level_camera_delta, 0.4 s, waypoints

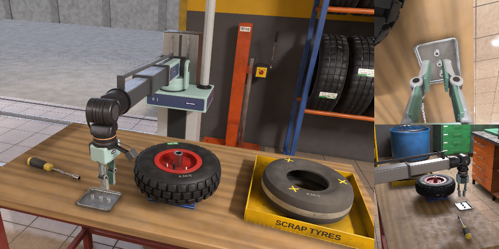R -211 508 730, 0 100 0, -39 1 -92, 18. Base. Camera 586, 2 39 92, 100 -5 0

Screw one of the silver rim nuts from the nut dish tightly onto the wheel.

R500553500500479501500
